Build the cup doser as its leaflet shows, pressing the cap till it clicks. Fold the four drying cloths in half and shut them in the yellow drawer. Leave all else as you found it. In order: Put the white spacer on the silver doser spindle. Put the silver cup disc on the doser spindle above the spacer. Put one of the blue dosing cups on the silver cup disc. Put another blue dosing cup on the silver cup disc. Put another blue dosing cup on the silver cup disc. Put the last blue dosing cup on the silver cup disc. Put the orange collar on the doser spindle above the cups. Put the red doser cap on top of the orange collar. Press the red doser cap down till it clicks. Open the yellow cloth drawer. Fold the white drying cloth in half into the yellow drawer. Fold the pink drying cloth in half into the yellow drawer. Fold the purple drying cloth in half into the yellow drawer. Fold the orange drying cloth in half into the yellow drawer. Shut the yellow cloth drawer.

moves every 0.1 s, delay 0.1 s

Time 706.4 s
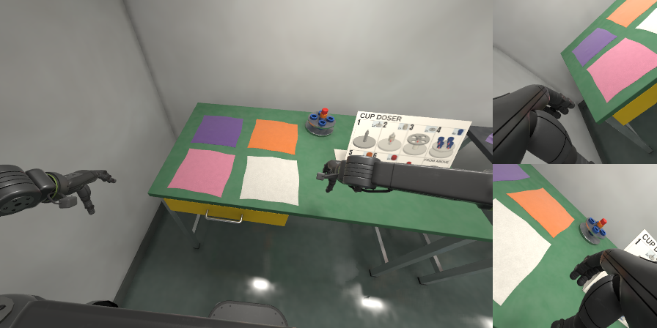C550 R567632345500600500518500598054t513506605i520573605m505573605r491534555l482533550e618558279 L400618322500600500492500400080t513510603i518411604m503410605r489410602l476412586e374537238 E505550

B448498489
B454499491
B460500492
B466499493
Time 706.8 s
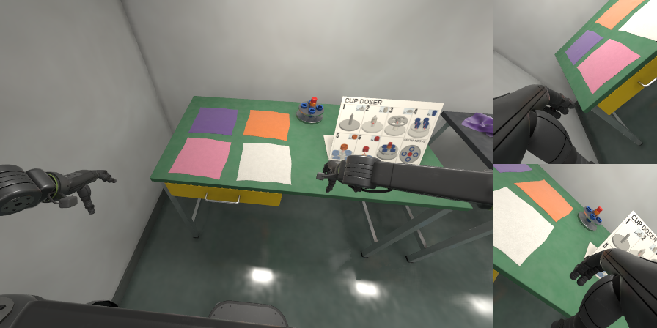C550 R567632345500600500518500598054t513506605i520573605m505573605r491534555l482533550e617558279 L400618322500600500492500400080t513510603i518411604m503410605r489410602l476412586e374537238 E505550

B473499494
B481500496
B488500498
hold
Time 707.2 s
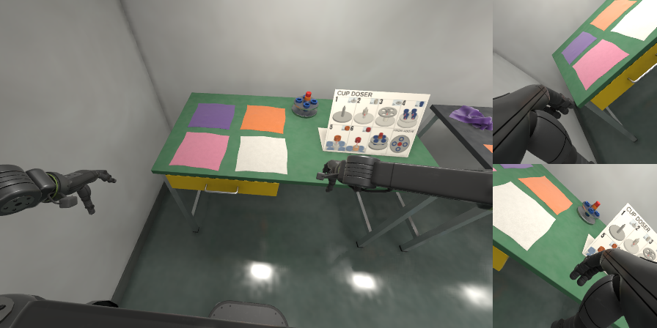C550 R567632345500600500518500598054t513506605i520573605m505573605r491534555l482533550e618558279 L400618322500600500492500400080t513510603i518411604m503410605r489410602l476412586e374537239 E505550

hold
B500500500
R501501500 L501501500
R500504497e500505500 L500504497e500505500
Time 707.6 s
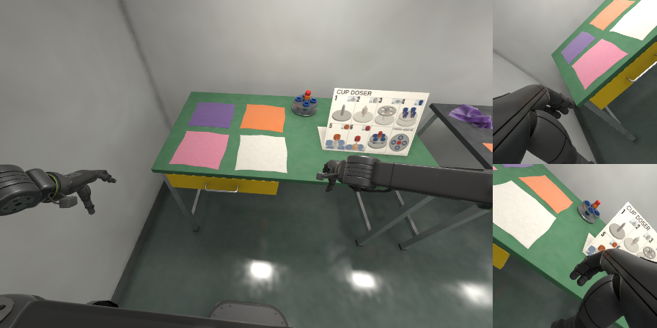C550 R567632345500600500518500598054t513506605i520573605m505573605r491534555l482533550e618558278 L400618321500600500492500400080t513510603i518411604m503410605r489410602l476412586e374537237 E505550

R500509496e500511500 L500509496e500511500
R500516498e500517500 L500516498e500518500
R501522500e500523500 L501522500e500524501
R501528500e500528501 L501528500e500528501
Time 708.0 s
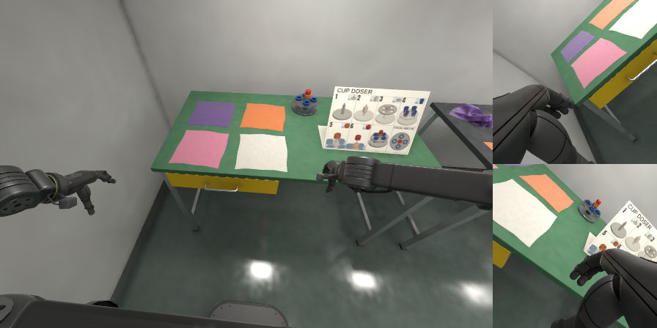C550 R567632345500600500518500598054t513506605i520573605m505573605r491534555l482533550e618558278 L400618321500600500492500400080t513510603i518411604m503410605r489410602l476412586e374537237 E505550

R501533499e499531501 L501532499e499532502
R500531498e499529501 L501531498e499530502
R500528498e499527501 L501528498e499528502
R500525499e499525501 L500525498e500525502
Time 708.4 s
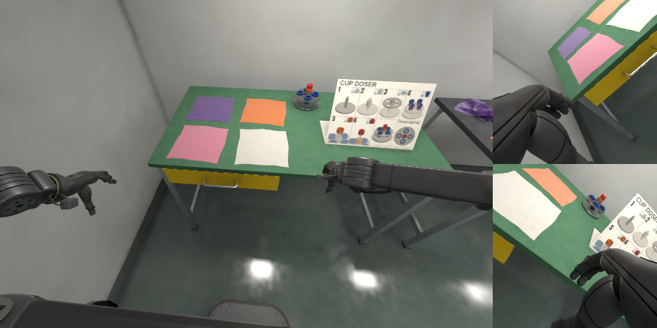C550 R567634344500600500518500598054t513506605i520573605m505573605r491534555l482533550e617558278 L400619321500600500492500400080t513510603i518411604m503410605r489410602l476412586e374538237 E505550

R501525499e499525501 L500525499e500526501
R501526500e500527501 L500526499e500527501
R501527499e500528501 L501527499e500529501
R500528499e500529500 L501528499e500529501
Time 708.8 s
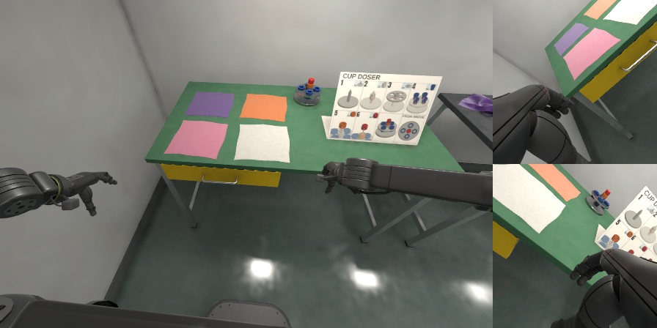C550 R567634345500600500518500598054t513506605i520573605m505573605r491534555l482533550e617558278 L400620321500600500492500400080t513510603i518411604m503410605r489410602l476412586e374538238 E505550

R500527499e500528500 L501527499e500529500
R500529499e500530501 L500528499e500530501
R500529499e500530500 L500529499e500530500
R501529499e500530500 L500529499e500530500
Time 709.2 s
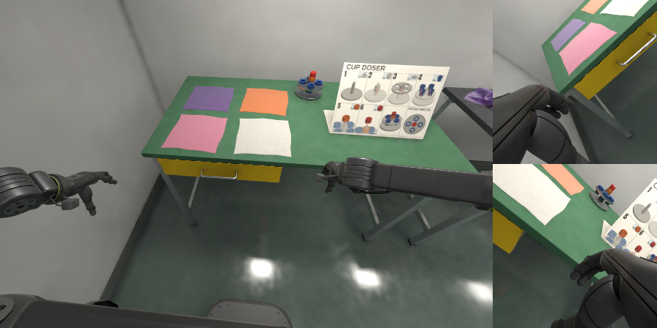C550 R567634345500600500518500598054t513506605i520573605m505573605r491534555l482533550e617559278 L400619321500600500492500400080t513510603i518411604m503410605r489410602l476412586e374539238 E505550

R501529499e500530500 L501529499e500531501
R501530499e500530500 L501529499e500531501
R500530499e500530501 L501529499e500531500
R500529499e500530500 L501528499e500530500
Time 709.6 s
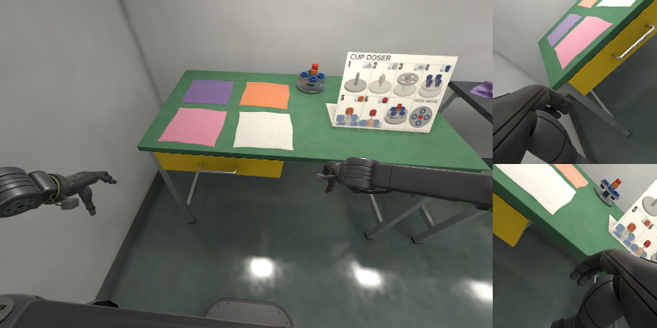C550 R567634345500600500518500598054t513506605i520573605m505573605r491534555l482533550e617558278 L400619321500600500492500400080t513510603i518411604m503410605r489410602l476412586e374537238 E505550

R500529499e500530500 L500529499e500531500
R500529499e500530500 L500530499e500531500
R501528499e500529500 L500528499e500530500
R501524499e501527499 L501524499e500528499
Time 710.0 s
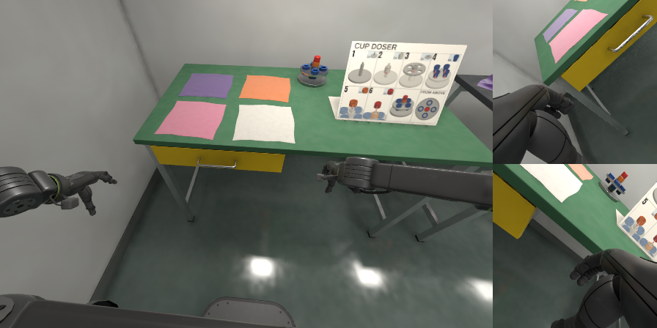C550 R567633345500600500518500598054t513506605i520573605m505573605r491534555l482533550e617559278 L400619321500600500492500400080t513510603i518411604m503410605r489410602l476412586e374539238 E505550

R501519499e501522499 L501518499e501522498
R500512499e500515500 L501512499e500515499
hold
R500502499 L500502499
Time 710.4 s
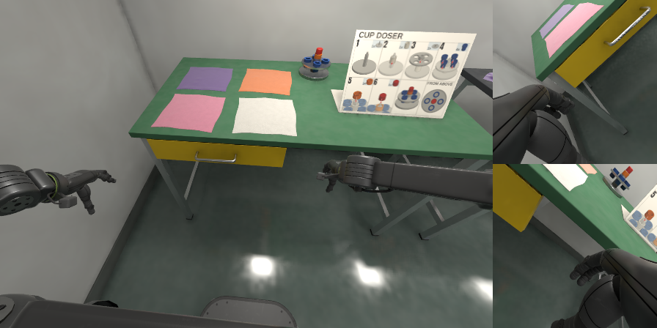C550 R567632345500600500518500598054t513506605i520573605m505573605r491534555l482533550e618558278 L400618321500600500492500400080t513510603i518411604m503410605r489410602l476412586e374537237 E505550

hold
hold
hold
L508500501501500500500t500499500i500501500m500501500r500501500l500501500
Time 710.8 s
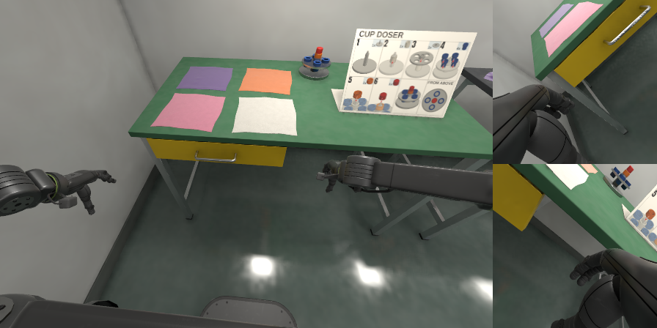C550 R567632345500600500518500598054t513506605i520573605m505573605r491534555l482533550e618558278 L400618321500600500492500400080t513510603i518411604m503410605r489410602l476412586e374537237 E505550

L516500503502500500500t500494501i500506501m500507500r500507500l500505503
L527500506504500500500t500488501i500511501m500512500r500512500l500508504
L536501508506500499500t500485501i500514501m500512500r500512500
L543502511507500499500t500488500i500512500m500512500r500512500l501507503
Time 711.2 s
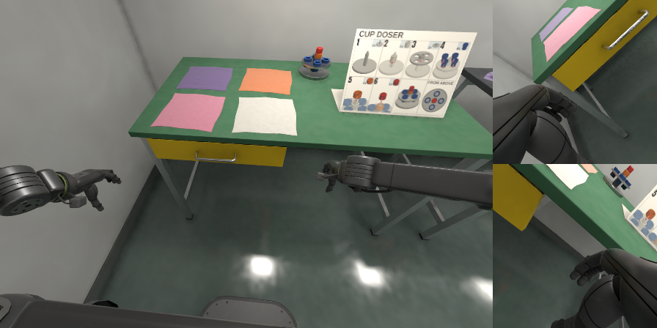C550 R567632345500600500518500598054t513506605i520573605m505573605r491534555l482533550e618558278 L404618322500600502492502400073t513504604i518418605m503417605r489417602l476417588e374539238 E505550

L548502514508500499500t500489500i500511500m500512500r500512500l501508502
L549503517508500499500t500498500i500502500m500505500r500506500l500508502
L549504519509500499500t501487499i500505500m500503500r500505500l500509500
L547505520509500499500t500499500i500502500m500502500r500502500l500501500
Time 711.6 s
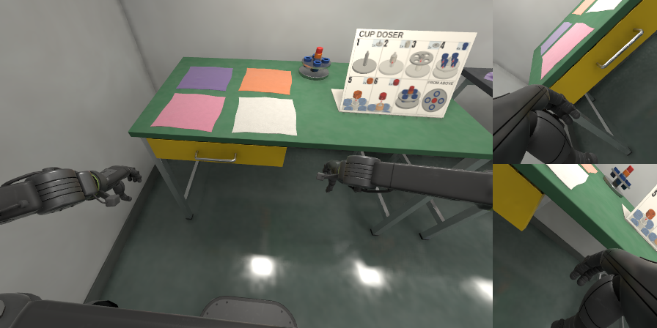C550 R567632345500600500518500598054t513506605i520573605m505573605r491534555l482533550e618558278 L420619328501599511492511401047t513491605i518431606m503431605r490431602l477428592e373548246 E505550

L545506521509500499500t500497500i500505500m500505500r500504500l500504500
L544507522509500499500t500486498i500509499m500506499
L542508523509500499500t500499500i500502500m500502500l500501500
L541509524509500499500i500499500l500501500
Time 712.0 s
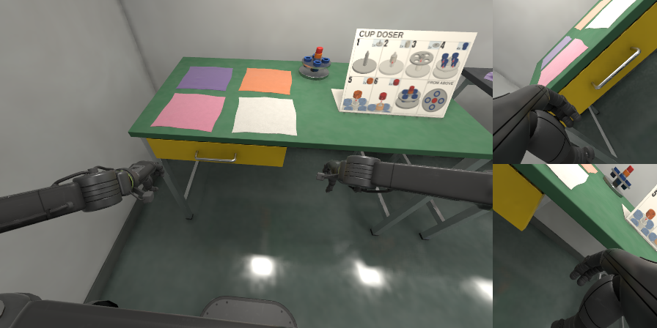C550 R567632345500600500518500598054t513506605i520573605m505573605r491534555l482533550e618558278 L435621336502598520493520402029t513480604i518439605m503436605r490435602l477433592e374560258 E505550

L539509524508500499500
L537510525508500500500
L535510525509500500500
L534511526509500499500
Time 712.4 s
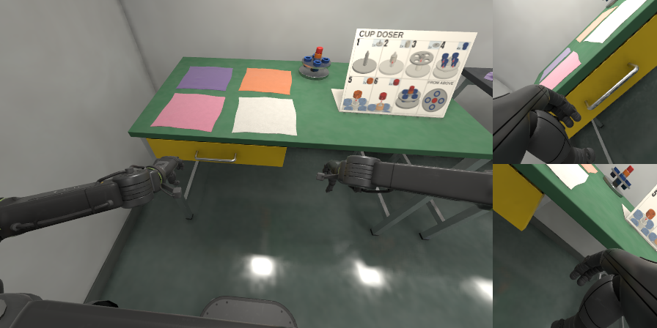C550 R567632345500600500518500598054t513506605i520573605m505573605r491534555l482533550e617558278 L448625345502596529493529405037t513485605i518436605m503436605r490436602l477434592e380572270 E505550

L533511526509500499500e526528528
L532511526508500499500
L530512527508500500500
L527513530508500499500
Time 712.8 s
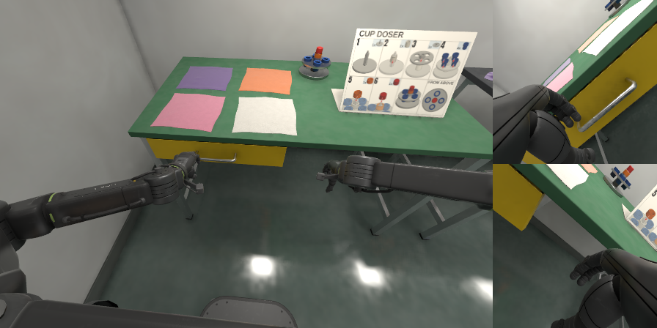C550 R567632345500600500518500598054t513506605i520573605m505573605r491534555l482533550e617558278 L457628353503593537493537407037t513485605i518436605m503436605r490436602l477434592e388582280 E505550

L524515533508500499500
L521516534508500499500
L517516533507500500500
L513513528506500500500e523512514
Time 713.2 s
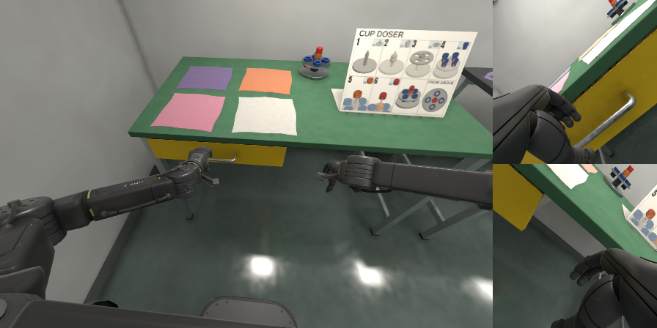C550 R567632344500600500518500598054t513506605i520573605m505573605r491534555l482533550e617558278 L466633366504589546494546411037t513485605i518436605m503435605r490436602l477434592e398590286 E505550

L509510521
L505506513
hold
L500501502501500500500
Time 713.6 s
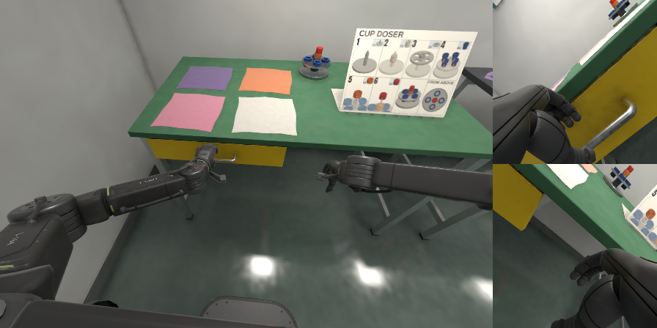C550 R567632344500600500518500598054t513506605i520573605m505573605r491534555l482533550e617558277 L469637373503587549493549413037t513485605i518436605m503436605r490436602l477434592e404593290 E505550

hold
hold
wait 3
L499499498
L499498498
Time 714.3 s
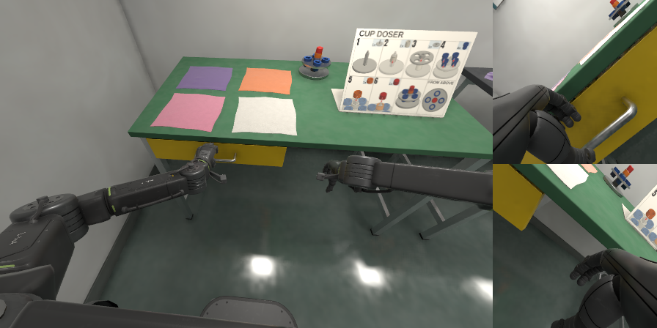C550 R567632344500600500518500598054t513506605i520573605m505573605r491534555l482533550e617558278 L469637373503587550493550414037t513485605i518436605m503436605r490436602l477434592e404593290 E505550

hold
hold
hold
L500502500
L500504502
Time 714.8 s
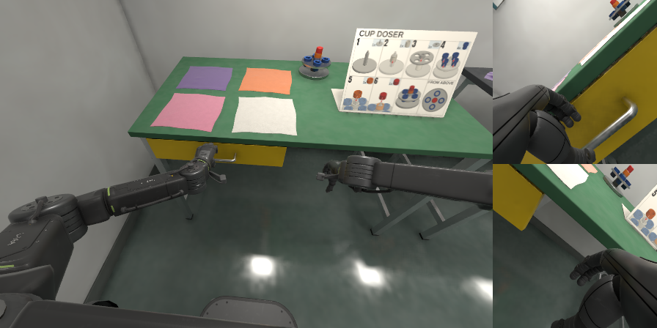C550 R567632344500600500518500598054t513506605i520573605m505573605r491534555l482533550e617558278 L469637373503587550493550414037t513485605i518436605m503436605r490436602l477434592e404593290 E505550

L500508504
L500510505
L500513507
L501514508
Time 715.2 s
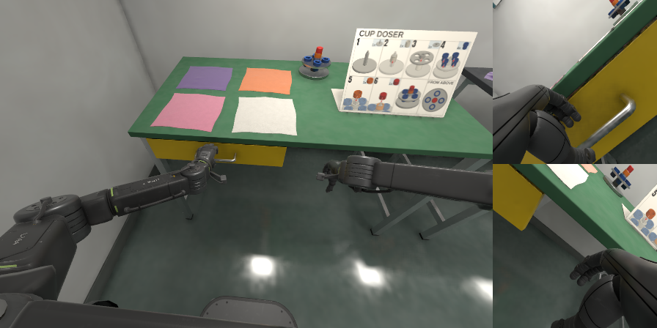C550 R567632344500600500518500598054t513506605i520573605m505573605r491534555l482533550e617558278 L469639375503587550493550414037t513485605i518436605m503436605r490436602l477434592e405594290 E505550

L500515508500500499500
L500513507
L500511506
L500508504
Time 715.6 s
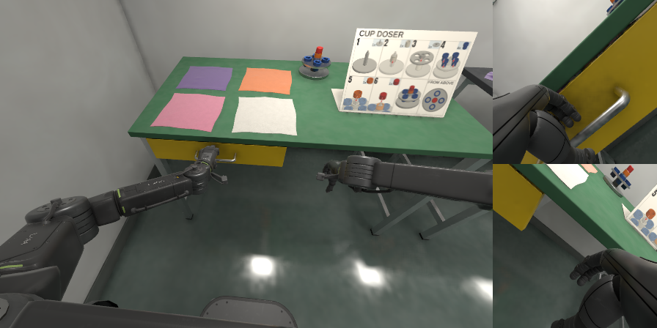C550 R567632344500600500518500598054t513506605i520573605m505573605r491534555l482533550e617558278 L469644377504587550494550414037t513485605i518436605m503436605r490436602l477434592e408596291 E505550

hold
hold
L500500500
hold
hold
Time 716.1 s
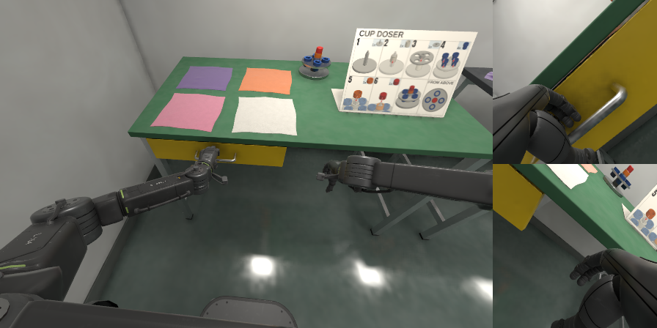C550 R567632344500600500518500598054t513506605i520573605m505573605r491534555l482533550e617558278 L469646379504587550494550414037t513485605i518436605m503436605r490436602l477434592e409597291 E505550

hold
Lt500495500i500505500m500505500r500505500l500504500
L500499499
Lt500495500i500506500m500505500r500505500l500504500
Lt500496500i500506500m500505500r500505500l500504500
Lt500496500i500506500m500505500r500505500l500504500
